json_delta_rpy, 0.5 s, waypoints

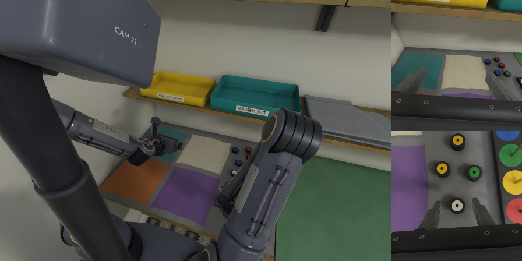R 363 -172 63, 47 0 -88, -1 -100 0, 56. L 452 105 283, 90 -6 -44, -7 -100 0, 110. Base. Camera -117 -180 819, 74 24 -62, 32 -95 1

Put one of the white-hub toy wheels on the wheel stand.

{"right": {"position": {"x": 0.6, "y": -0.4, "z": -43.9}, "rotation": {"roll": 0.0, "pitch": 0.1, "yaw": 0.5}}, "left": {"position": {"x": 0.1, "y": -0.1, "z": 0.0}, "rotation": {"roll": 0.0, "pitch": -0.1, "yaw": 0.0}}}
